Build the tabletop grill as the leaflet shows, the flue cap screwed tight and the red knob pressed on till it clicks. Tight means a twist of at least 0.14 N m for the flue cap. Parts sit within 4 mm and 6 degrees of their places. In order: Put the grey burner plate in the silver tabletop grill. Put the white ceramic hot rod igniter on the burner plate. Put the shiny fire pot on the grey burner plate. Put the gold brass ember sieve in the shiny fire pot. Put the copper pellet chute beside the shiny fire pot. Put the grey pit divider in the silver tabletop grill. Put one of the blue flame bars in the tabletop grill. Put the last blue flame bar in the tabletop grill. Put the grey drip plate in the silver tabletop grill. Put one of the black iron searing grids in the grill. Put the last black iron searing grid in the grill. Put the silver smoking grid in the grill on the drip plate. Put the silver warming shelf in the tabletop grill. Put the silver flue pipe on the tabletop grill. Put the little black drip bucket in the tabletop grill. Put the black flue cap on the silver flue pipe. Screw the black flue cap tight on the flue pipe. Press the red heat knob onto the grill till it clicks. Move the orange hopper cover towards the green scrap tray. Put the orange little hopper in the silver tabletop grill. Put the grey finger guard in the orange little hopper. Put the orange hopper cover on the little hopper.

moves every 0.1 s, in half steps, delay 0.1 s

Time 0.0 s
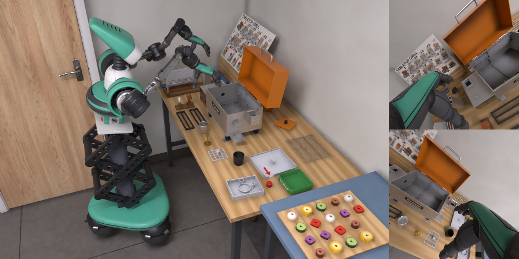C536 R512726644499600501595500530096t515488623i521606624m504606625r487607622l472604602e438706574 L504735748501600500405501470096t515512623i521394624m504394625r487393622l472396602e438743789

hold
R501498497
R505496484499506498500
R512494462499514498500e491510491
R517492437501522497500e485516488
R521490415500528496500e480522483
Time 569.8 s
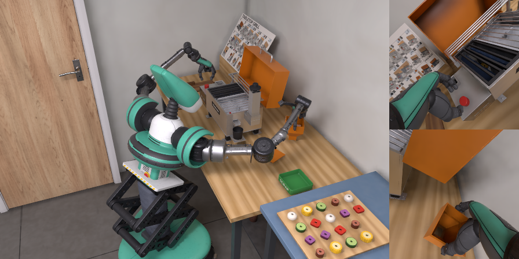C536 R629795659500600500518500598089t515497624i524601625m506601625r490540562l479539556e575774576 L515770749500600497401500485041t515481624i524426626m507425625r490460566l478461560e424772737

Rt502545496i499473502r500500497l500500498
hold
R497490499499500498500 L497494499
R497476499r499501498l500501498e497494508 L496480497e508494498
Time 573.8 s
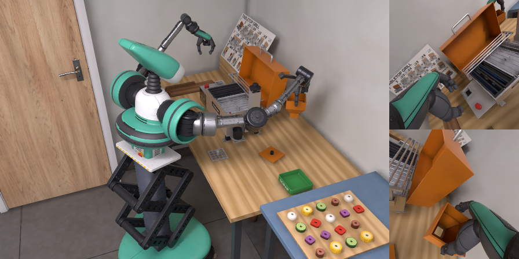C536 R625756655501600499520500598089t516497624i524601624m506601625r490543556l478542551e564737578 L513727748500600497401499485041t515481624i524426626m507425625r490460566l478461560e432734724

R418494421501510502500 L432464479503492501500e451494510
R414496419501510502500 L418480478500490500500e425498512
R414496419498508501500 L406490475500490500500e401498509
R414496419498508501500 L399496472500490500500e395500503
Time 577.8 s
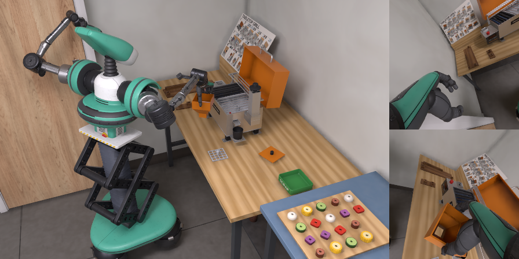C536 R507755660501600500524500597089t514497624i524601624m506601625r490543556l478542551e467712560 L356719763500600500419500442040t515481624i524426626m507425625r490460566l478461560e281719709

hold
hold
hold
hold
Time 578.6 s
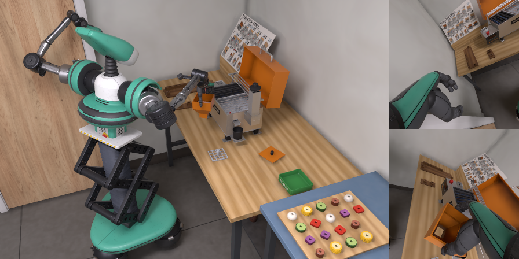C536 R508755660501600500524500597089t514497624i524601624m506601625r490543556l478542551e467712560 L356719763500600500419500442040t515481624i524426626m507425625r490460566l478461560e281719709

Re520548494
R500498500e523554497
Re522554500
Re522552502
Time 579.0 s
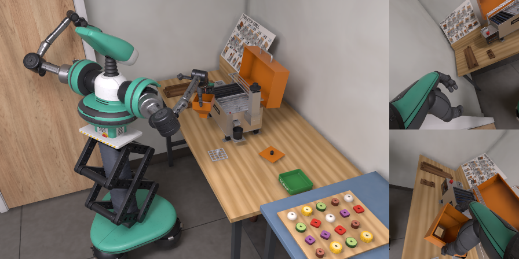C536 R508755660501600500524499597089t514497624i524601624m506601625r490543556l478542551e470721560 L356719763500600500419500442040t515481624i524426626m507425625r490460566l478461560e281719709

Re520550503
Re522552507
R498492501e520542508
R499476503e523526510
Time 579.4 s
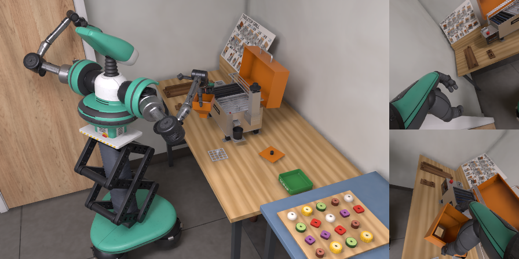C536 R508755660501600500524500597089t514497624i524601624m506601625r490543556l478542551e475733561 L356719763500600500419500442040t515481624i524426626m507425625r490460566l478461560e281720709

R502458508
R505442522501502502500
R509440538501508502500
R516450557500518500500
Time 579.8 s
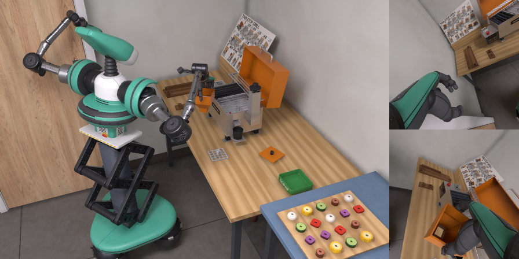C536 R509746663500600501525499597089t514497624i524601624m506601625r490543556l478542551e481733564 L356719763500600500419500442040t515481624i524426626m507425625r490460566l478461560e281719709

R521466575499526498500
R524482589499528498500
R526492597502530499500
R528496601502530499500
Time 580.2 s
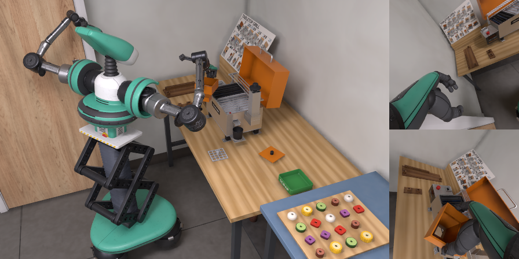C536 R513740679501600499542500591089t514497624i524601624m506601625r490543556l478542551e497729578 L356719763500600500419500442040t515481624i524426626m507425625r490460566l478461560e281719709

R529496602501530497500
R528498605499530498500
R527500603499532498500
R527500603501532497500e530492617
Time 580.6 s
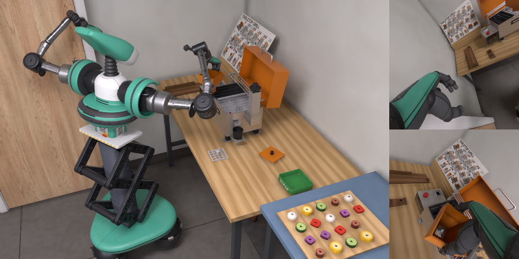C536 R519740703500600499563501578089t514497624i524601624m506601625r490543556l478542551e513729607 L356719763500600500419500442040t515481624i524426626m507425625r490460566l478461560e281719709

R527498603501530497500e518486612
R529496602501530497500e509482611
R529498602501530497500e499484614
R529498602501530497500t503544496i499472502m500477499e490482609
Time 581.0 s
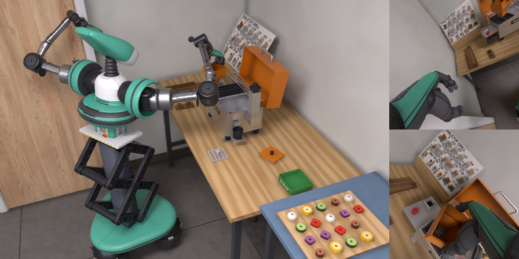C536 R525740725501600499578500562089t514497624i524601624m506601625r490543556l478542551e515726631 L356719763500600500419500442040t515481624i524426626m507425625r490460566l478461560e281719709

R528500601501530497500
R528502596501530497500
R525508591501530497500
R523518578501528497500
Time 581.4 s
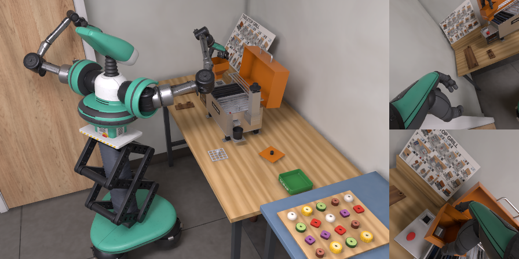C536 R530741743501600498589500546089t514497624i525601625m507601625r490543556l478542551e511723649 L356719763500600500419500442040t515481624i524426626m507425625r490460566l478461560e281720709

R519530562501522497500
R516546544501512497500
R510554528
R507552514
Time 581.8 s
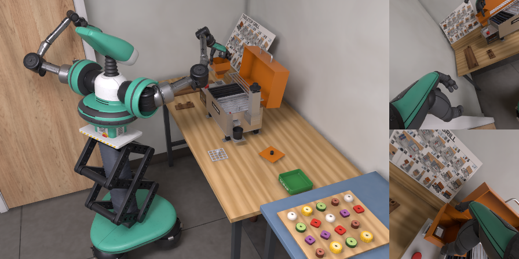C536 R533749755501600498594500534089t514497624i525601625m507601625r490543556l478542551e504723664 L356719763500600500419500442040t515481624i524426626m507425625r490460566l478461560e281719709

R505536506e503512496
R502518499e504502498
R499502498
Rt504544496m499477499
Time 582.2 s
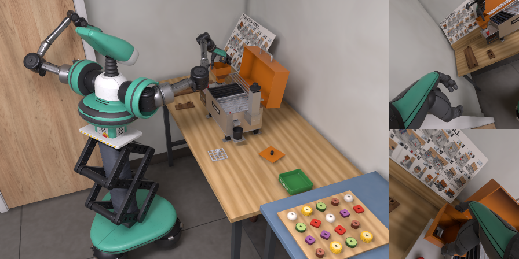C536 R533756757502600498594499535089t514497624i525601625m507601625r490543556l478542551e504726664 L356719763500600500419500442040t515481624i524426626m507425625r490460566l478461560e281720709

hold
hold
hold
hold
R499504503501500497500
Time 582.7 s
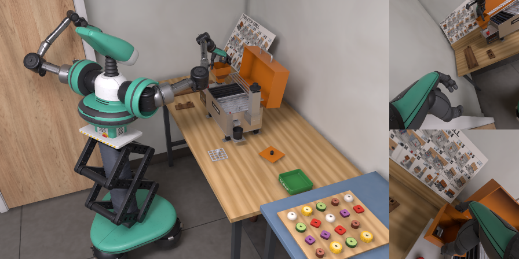C536 R533756757502600498594499535089t516497624i525601625m507601625r490543556l478542551e504726664 L356719763500600500419500442040t515481624i524426626m507425625r490460566l478461560e281720710

R498510505
R497514506501500497500
R497514504499500498500
R498514501
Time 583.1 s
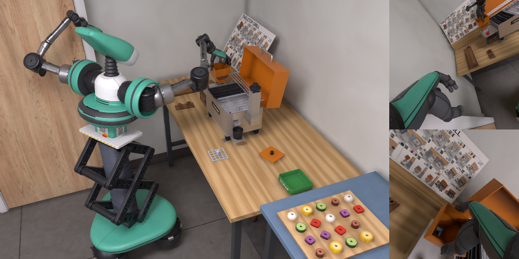C536 R533758758504600499594497535089t516497624i525601625m507601625r490543556l478542551e504727665 L356719763500600500419500442040t515481624i524426626m507425625r490460566l478461560e281720710

R499514498
R502510499
R502502499
hold
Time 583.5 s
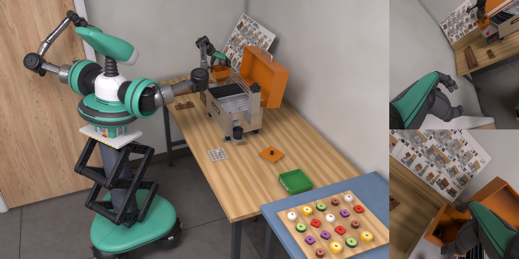C536 R533761758503600498594497535089t516497624i525601625m507601625r490543556l478542551e504729665 L356719763500600500419500442040t515481624i524426626m507425625r490460566l478461560e281720709

hold
hold
R500504500
R500510500501500497500
R499514498
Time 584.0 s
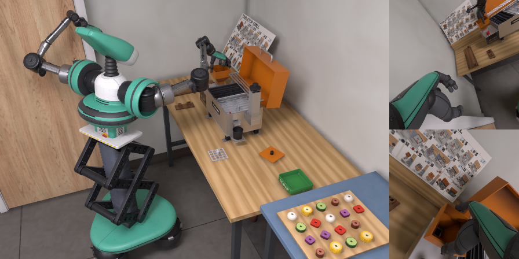C536 R533762758504600498594497535089t516497624i525601625m507601625r490543556l478542551e505729664 L356719763500600500419500442040t515481624i524426626m507425625r490460566l478461560e281720710

R499512498
R500508500t502544496
hold
hold
R500504500t500522501i499486502m500488500
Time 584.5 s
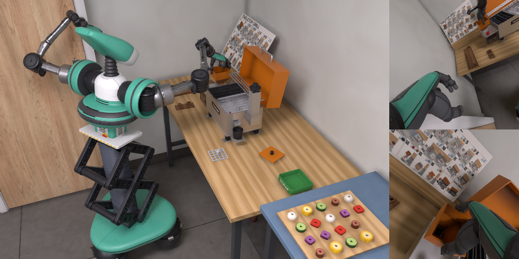C536 R533764757504600499594497535090t515496624i525602624m507601625r490543556l478542551e505730664 L356719763500600500419500442040t515481624i524426626m507425625r490460566l478461560e281720710

Rt501500500i500499500m500499500
Rt500499500i500501500m500501500
Rt500499500i500501500m500501500
Rt500499500i500501500m500502500
Rt500498500i500500501m500502500
Rt500493499i500503500m500503500r500498503l500499503
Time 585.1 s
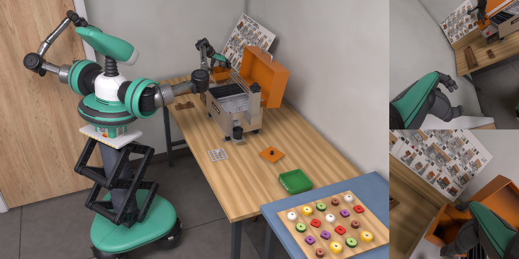C536 R533764758504600499594496535096t515494624i525605624m507604625r490543556l478542551e505730664 L356719763500600500419500442040t515481624i524426626m507425625r490460566l478461560e281720710

Rt500494499i499501500r500499503
Rr500498506l501498506
Ri499497501l500499504
Ri499498501m499500500l500500502
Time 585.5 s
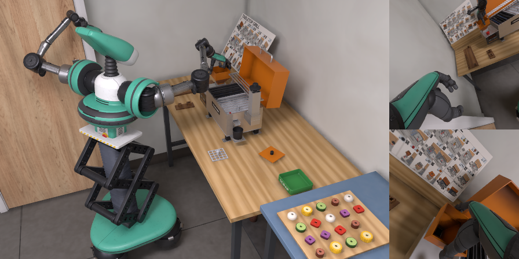C536 R533764758505600499594496535096t515488623i524608623m507606625r490542560l478540554e505730664 L356719763500600500419500442040t515481624i524426626m507425625r490460566l478461560e281720710

Ri499497501r500500502l500500502
Rr500500502
Rr500500502
Ri500498500r500500502l501500502
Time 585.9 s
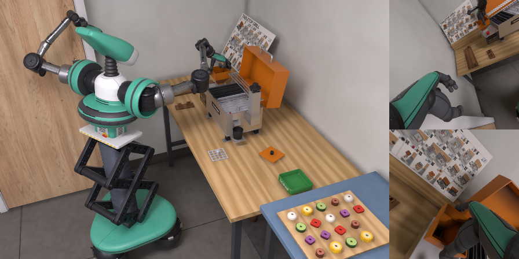C536 R533764758505600499594496535096t515487623i523606624m506606625r490541564l478539558e505730664 L356719763500600500419500442040t515481624i524426626m507425625r490460566l478461560e281720710

Ri500498500
Ri500497501
Ri500494502r500499501
Ri500493502
hold
Ri500494501
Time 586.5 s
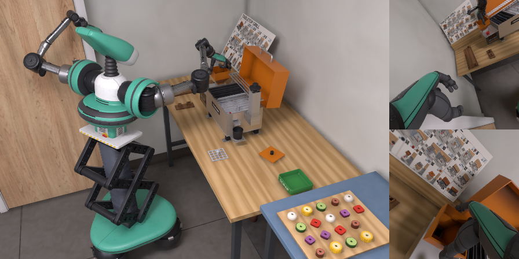C536 R533764758505600499594496535096t515487623i523601625m506606625r490540566l479539560e505730664 L356719763500600500419500442040t515481624i524426626m507425625r490460566l478461560e281720710

Ri500493502
Rt499501500i499493502
Ri499492502
Rt499503501i500494501
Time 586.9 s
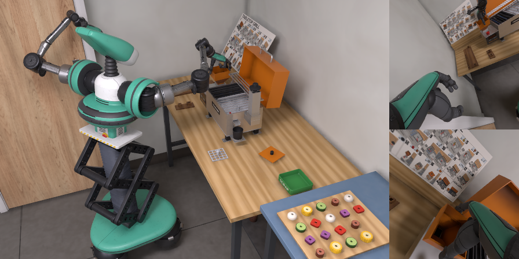C536 R533764758505600499594496535096t515486622i523599626m506606625r490540566l479539560e505730664 L356719763500600500419500442040t515481624i524426626m507425625r490460566l478461560e281720710

hold
Ri500495501
Rt500504501i500493502
Rt500505501
Ri500493501
Rt500505501i500494501
hold
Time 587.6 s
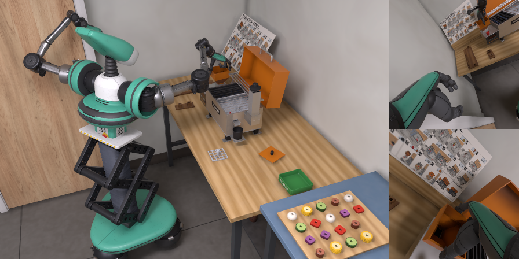C536 R533764758505600499594496535096t515487622i523598626m506606625r490540566l479539560e505730664 L356719763500600500419500442040t515481624i524426626m507425625r490460566l478461560e281720710

Rt501504501
hold
Ri499492502
hold
hold
Ri499492501
hold
hold
Ri500491502
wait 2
Ri500492502
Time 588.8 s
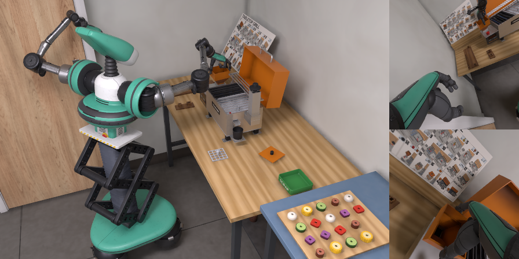C536 R533764757505600499594496535096t515488623i523599626m506606625r490540566l479539560e505730664 L356719763500600500419500442040t515481624i524426626m507425625r490460566l478461560e281720710

hold
Ri500493501
Rt500504500
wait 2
Rt499503501
Ri499493502
hold
R499494498
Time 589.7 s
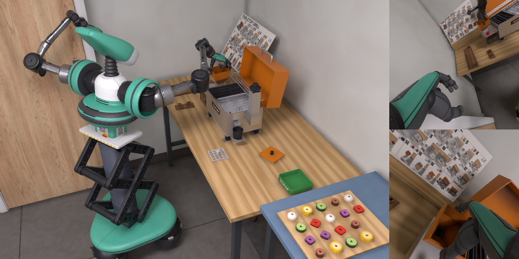C536 R533764758505600499594496535096t515489622i523599626m506606625r490540566l479539560e505730664 L356719763500600500419500442040t515481624i524426626m507425625r490460566l478461560e281720710

R499482498
R497462499t500503500
R497438499
R497440499t500503501i500496501
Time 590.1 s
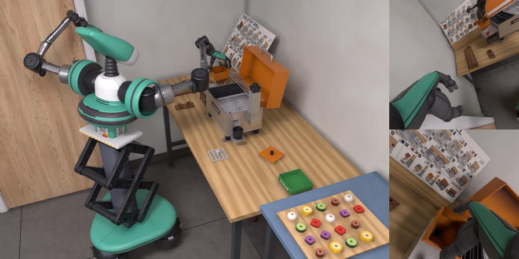C536 R533757758505600499594496535094t515491623i523593627m506606625r490540566l479539560e504728665 L356719763500600500419500442040t515481624i524426626m507425625r490460566l478461560e281720710

R499468498t500499501i501502499
Rt500498501i501511498
Rt500496500i501512497
Ri500510497
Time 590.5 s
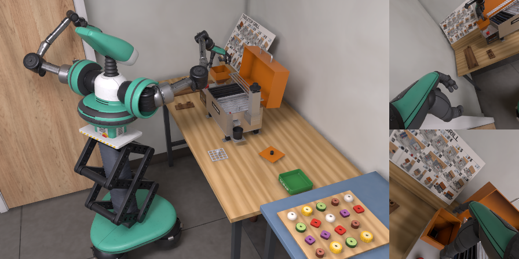C536 R533753757505600499594496535096t515490624i523599626m506606625r490540566l479539560e504726665 L356719763500600500419500442040t515481624i524426626m507425625r490460566l478461560e281720709

R500498500i500504499
hold
hold
hold
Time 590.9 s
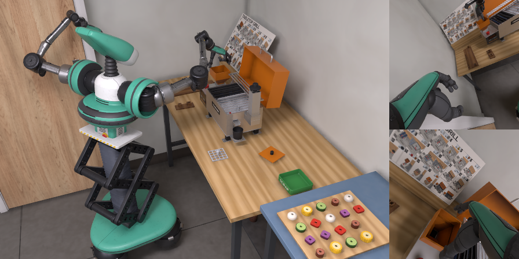C536 R533753757505600499594496535096t515488623i524606624m506606625r490540566l479539560e504726665 L356719763500600500419500442040t515481624i524426626m507425625r490460566l478461560e281720710

hold
hold
R500500500
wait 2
R493500479500496500500t500510501i500495501m500494500e516498474
R486500453500492500500t500516501i500489501m500489500e530502446
R480498423500488500500t500515501i500488500m500488500e541508415
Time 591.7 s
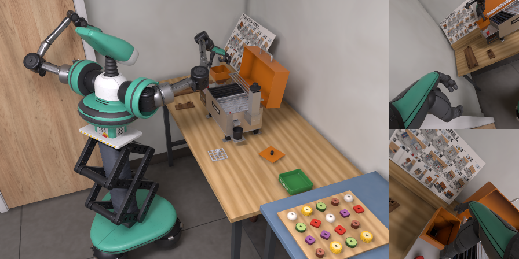C536 R532753755505600499593496536095t515493624i523602625m506603625r490540566l479539560e505726664 L356719763500600500419500442040t515481624i524426626m507425625r490460566l478461560e281720710

R474498403501486502500t500513500i500489500m500488500
R470498391499484503500t500513500i500489500m500488500
R469500390499484503500t500514500i500487500m500488500
R469500390499484503500t500513500i500489500m500488500
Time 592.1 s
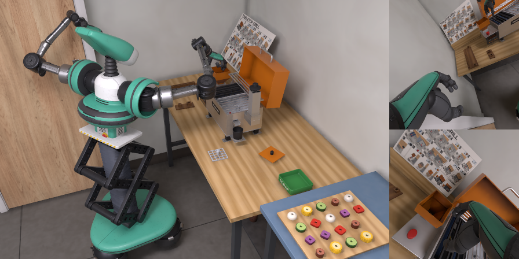C536 R526753732505600500588496547057t515513624i523584626m506585625r490540566l479539560e514729638 L356719763500600500419500442040t515481624i524426626m507425625r490460566l478461560e281719709

R470500391499484503500t500511500i500488500m500488500
R470500391496482502500t500508500i500489500m500488500e498498388
R469500390496482502500t500501500i500498500m500498500
R470502391499484503500t501515497i499492499m500493498r500501498l500500498
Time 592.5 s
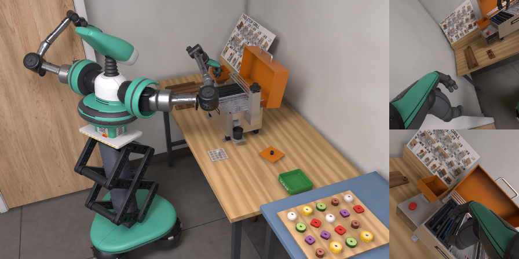C536 R520753710504600500582496557033t515524624i523572625m506572625r490540566l479539560e514730614 L356719763500600500419500442040t515481624i524426626m507425625r490460566l478461560e281719709

R474504391499484503500t500501500i500497500m500497500r500501500l500499500
R482510392499484503500t501510498i500493499m500493499r500500499l500500499
R490516395499482503500t499494501i501500500m500501501r500500501l500500501
R500526396499482503500m500500501
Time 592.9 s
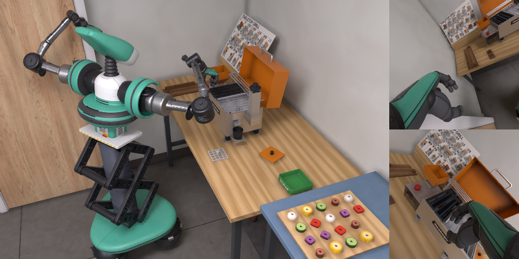C536 R516755691503600501576497565022t516531623i523567625m506568624r490540565l479539559e508730595 L356719763500600500419500442040t515481624i524426626m507425625r490460566l478461560e281719709

R507532397499482503500e404504381
R514540398497482504500
R519542399499482503500
R524544399498482501500
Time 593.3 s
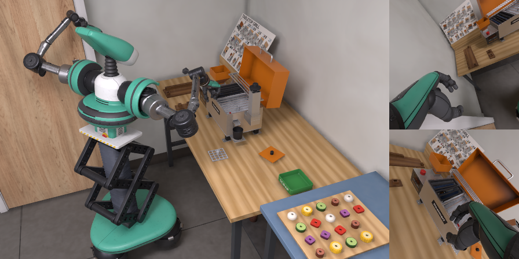C536 R519763667501600501565499576028t515525624i524568625m506569626r490541566l479539559e483730566 L356719763500600500419500442040t515481624i524426626m507425625r490460566l478461560e281720709

R525544401498482501500
R523546402498482501500e409516460
R523546402501482502500e417522471
R521552410501482502500e431522480
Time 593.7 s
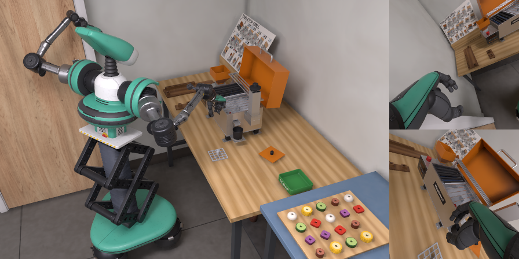C536 R524773647501600501555499584029t515525624i524568625m506569626r490541566l479539559e463733556 L356719763500600500419500442040t515481624i524426626m507425625r490460566l478461560e281719709

R519558420498482501500e448518487
R517568437498486501500e467514493
R512578451498492501500e478514496
R508590469e487512498
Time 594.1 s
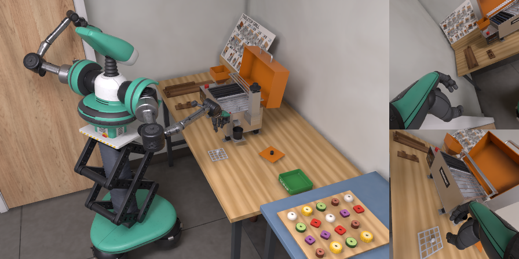C536 R527787633500600500547500588029t515525624i524568625m506569626r490541566l479539559e455737554 L356719763500600500419500442040t515481624i524426626m507425625r490460566l478461560e281719709

R504594482e498512501
R501582493e505508502
R501560497e513494502
R500532500e509486500
